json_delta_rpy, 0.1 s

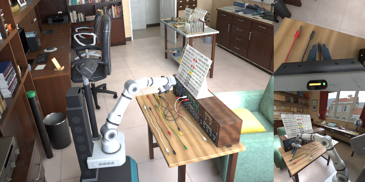R 529 374 795, -34 55 -76, 84 53 1, 18. Camera 257 -1567 1862, 3 88 -47, 100 -7 -7

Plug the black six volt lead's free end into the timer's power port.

{"arm": {"position": {"x": -0.1, "y": 1.3, "z": -6.8}}}
